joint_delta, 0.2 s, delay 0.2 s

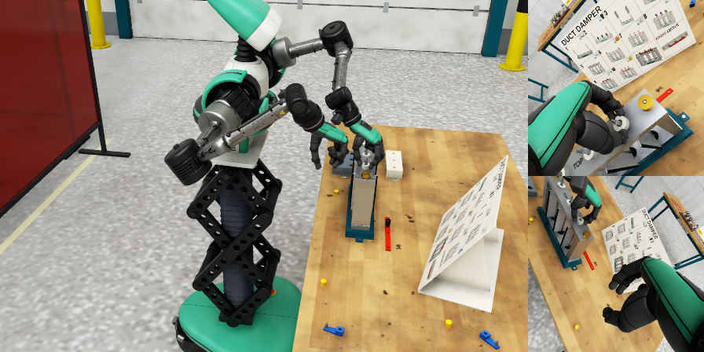R joints 130 110 -94 116 109 -91 -22, 313 -428 353, -2 -1 -100, 82 57 -2, 29, tips 16 25 124, 24 69 125, 7 69 125, -10 40 66, -21 39 59. L joints 115 -2 -107 95 73 -70 94, 423 -162 225, 0 0 -100, -99 15 0, 19, tips 15 -28 124, 24 -62 125, 6 -62 125, -10 -43 56, -22 -41 51. Torso joints 346. Base. Camera 374 -1695 1012, -15 86 -49, 98 18 0

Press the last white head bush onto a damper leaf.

R500500500499500499499501t500500500i500500500m500500500r500500499l500500500 L471506519500474478495485t503489497i499505499m500505498r500500500l501501501 B500500500
